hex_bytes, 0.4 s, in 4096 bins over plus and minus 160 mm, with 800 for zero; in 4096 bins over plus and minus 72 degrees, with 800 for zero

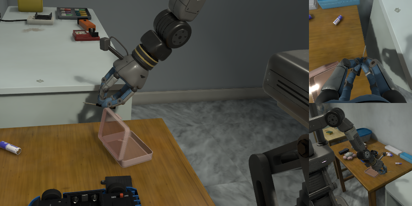R -90 346 709, -62 78 -7, 47 44 76, 6, tips 0 -7 123, 7 0 124, 0 12 122, -8 0 124. Camera 420, 4 44 90, 100 -8 0

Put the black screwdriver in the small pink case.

6EC6CE59B6E081D94EFFF8007EF8058008008008008008007F2800801
